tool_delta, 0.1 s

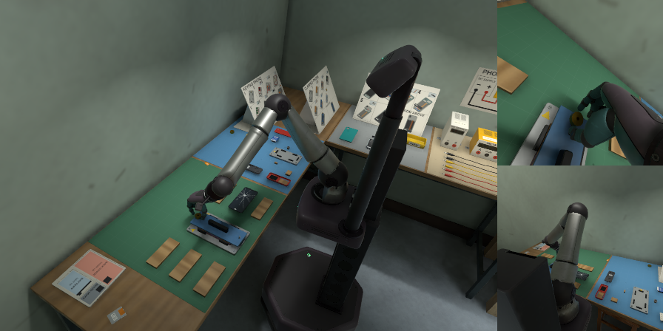R -157 963 890, 0 100 1, -85 0 53, 19, tips 15 23 124, 15 72 125, 6 43 74, -10 40 64, -21 39 58. Base. Camera 1012, 3 62 79, 100 -5 0

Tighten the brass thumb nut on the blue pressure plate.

R500499500500500437501t500500500i500500500m500501501r500500502l500500501 B500500500
